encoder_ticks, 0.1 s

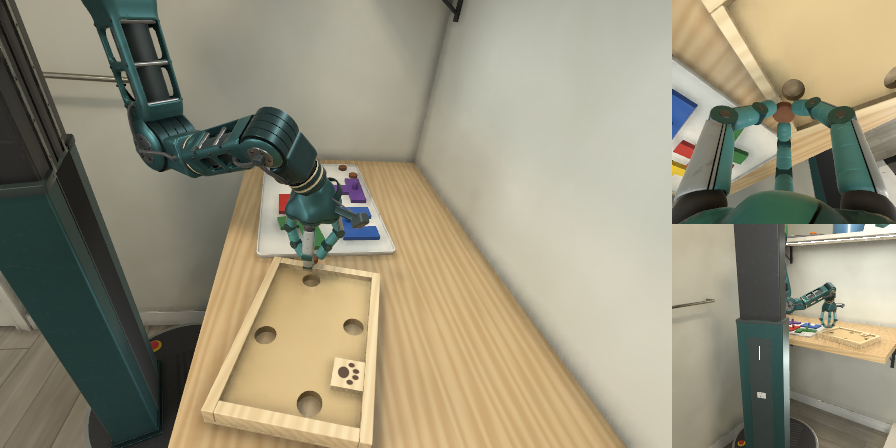R joints 57 4 110 33 -90 129, 321 -260 928, 0 1 -100, -100 -2 0, 22, tips 0 -19 151, 17 10 151, -17 10 152. Torso joints 788. Base. Camera 142 -694 1319, 38 74 -56, 91 -41 9
2697,2094,3300,2428,1021,3521,22,0,-19,151,17,10,151,-17,10,152,788,0,0,2048

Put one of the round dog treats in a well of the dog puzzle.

2717,2102,3255,2419,1062,3509,7,0,-9,147,6,2,145,-4,3,146,788,0,0,2048
